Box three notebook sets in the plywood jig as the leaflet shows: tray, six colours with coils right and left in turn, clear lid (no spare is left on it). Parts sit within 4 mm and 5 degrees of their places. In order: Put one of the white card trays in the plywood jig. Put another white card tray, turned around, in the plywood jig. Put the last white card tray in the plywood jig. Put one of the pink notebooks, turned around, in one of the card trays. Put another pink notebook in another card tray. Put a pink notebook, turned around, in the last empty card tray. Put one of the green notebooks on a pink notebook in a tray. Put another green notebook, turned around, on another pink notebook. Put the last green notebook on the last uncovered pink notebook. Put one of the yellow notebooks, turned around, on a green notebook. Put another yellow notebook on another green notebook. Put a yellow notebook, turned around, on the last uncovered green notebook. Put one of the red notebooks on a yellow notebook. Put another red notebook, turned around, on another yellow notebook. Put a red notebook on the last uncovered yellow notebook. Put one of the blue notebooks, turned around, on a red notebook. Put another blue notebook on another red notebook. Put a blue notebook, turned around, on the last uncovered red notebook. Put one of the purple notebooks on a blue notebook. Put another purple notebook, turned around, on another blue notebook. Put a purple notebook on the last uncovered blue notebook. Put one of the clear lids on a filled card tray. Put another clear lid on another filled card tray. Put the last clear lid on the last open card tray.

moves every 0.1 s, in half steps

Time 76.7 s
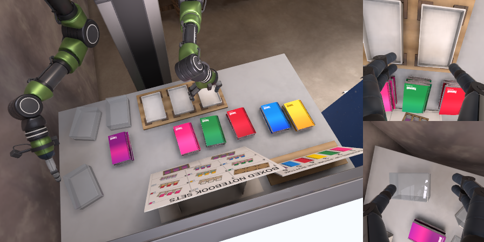C566 R373682289480591463439519577102t500440646i512559647m488559646e398640406 L513698367498600507596500527096t500557646i512444646m488443647e502638447

L443488379492500498500i500499500
L440490376494500500500
L438492378494500500500
L437494380494498500500
L439496382494498498500
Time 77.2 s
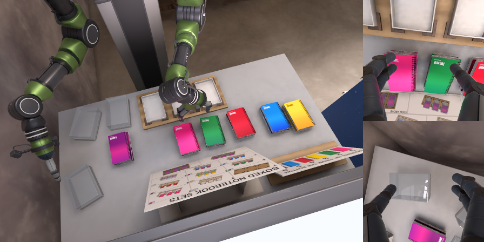C566 R373682288480591463439519577102t500440646i512559647m488559646e398640406 L503697344499600503596500527098t500558646i512443647m488443647e500641423

L442498391494498498500
L448502406
L461514432496498499500
L475524457
L487522480
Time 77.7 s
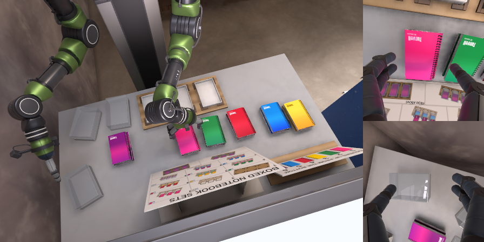C566 R373682288480591463439519577102t500440646i512559647m488559646e398640406 L493699326501600501596499529098t500558646i512443647m488443647e496638405

L496514491
hold
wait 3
L499498502
hold
L499496504
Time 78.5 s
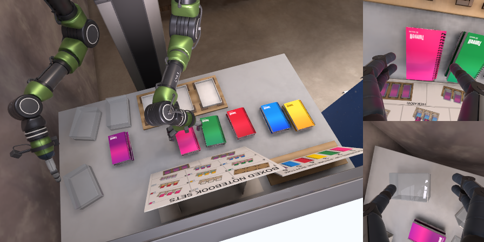C566 R373682288480591463439519577102t500440646i512559647m488559646e398640406 L492701325500600500596500529098t500558646i512443647m488443647e496638403

hold
hold
hold
L503516503
L503532503500502500500
L503546503
